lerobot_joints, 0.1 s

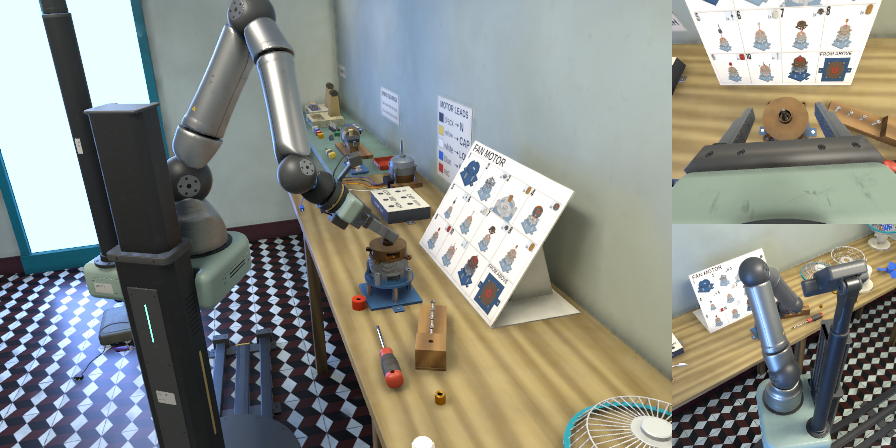R joints 52 27 -61 140 107 59 41, 44 -451 163, 42 -64 -64, -83 -55 0, 87. Torso joints 507. Base. Camera -994 -691 610, 88 29 -38, 29 -96 -7
{"j1.pos": 52.4, "j2.pos": 26.5, "j3.pos": -60.5, "j4.pos": 140.0, "j5.pos": 107.3, "j6.pos": 58.8, "j7.pos": 40.7, "grip.pos": 79, "t1.pos": 506.8, "forward.pos": 0.0, "left.pos": 0.0, "turn_left.pos": 0.0}

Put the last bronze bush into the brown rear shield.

{"j1.pos": 51.2, "j2.pos": 23.2, "j3.pos": -64.3, "j4.pos": 137.6, "j5.pos": 101.3, "j6.pos": 57.1, "j7.pos": 45.9, "grip.pos": 78, "t1.pos": 506.4, "forward.pos": 0.0, "left.pos": 0.0, "turn_left.pos": 0.0}
